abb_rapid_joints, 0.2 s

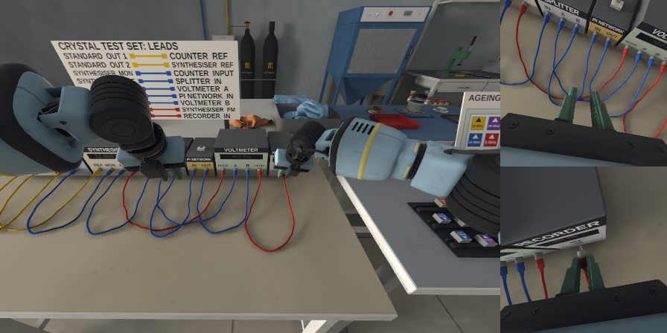R joints 125 22 -100 71 -99 60 -126, 712 -120 47, 42 13 -90, 0 -99 -15, 13. L joints 140 42 -95 111 81 -86 77, 559 192 169, 42 6 -91, 14 -99 0, 24. Torso joints 328. Base. Head 0 37. Camera 227 0 443, 80 0 -60, 0 -100 0
T_ROB_R: MoveAbsJ [125.2,22.4,-100.0,70.5,-99.3,60.2,-125.8], vmax, fine, tool0;
T_ROB_R: g_MoveTo 12.8;
T_ROB_L: MoveAbsJ [140.2,42.3,-94.8,110.9,80.6,-86.2,76.5], vmax, fine, tool0;
T_ROB_L: g_MoveTo 23.6;
Set_torso [327.8];
Set_base [0.0,0.0,0.0];
Set_head [-0.1,36.7];

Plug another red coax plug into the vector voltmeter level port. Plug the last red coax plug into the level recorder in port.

T_ROB_R: MoveAbsJ [124.8,21.3,-99.6,67.6,-98.7,60.1,-127.7], vmax, fine, tool0;
T_ROB_R: g_MoveTo 0.0;
T_ROB_L: MoveAbsJ [140.2,42.2,-94.8,110.8,80.6,-86.1,76.5], vmax, fine, tool0;
Set_base [0.1,0.0,0.0];
Set_head [0.0,36.8];
